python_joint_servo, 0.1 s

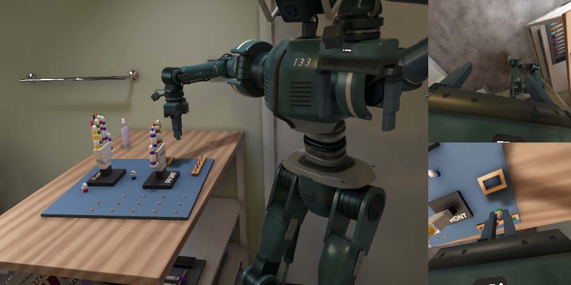R joints 103 120 -103 133 -96 93 65, 213 -456 130, 1 0 -100, -78 -63 0, 15. L joints -3 120 23 104 125 -99 24, 352 386 373, 0 0 -100, 0 -100 0, 110. Torso joints 435. Base. Camera 891 771 552, -53 -78 -32, -81 58 -7
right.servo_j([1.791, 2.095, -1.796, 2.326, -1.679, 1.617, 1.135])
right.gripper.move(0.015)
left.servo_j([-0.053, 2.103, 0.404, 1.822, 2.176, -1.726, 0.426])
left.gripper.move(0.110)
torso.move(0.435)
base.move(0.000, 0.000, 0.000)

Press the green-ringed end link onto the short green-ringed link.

right.servo_j([1.806, 1.933, -1.656, 2.227, -1.558, 1.732, 0.844])
right.gripper.move(0.000)
left.servo_j([-0.053, 2.103, 0.405, 1.820, 2.177, -1.726, 0.425])
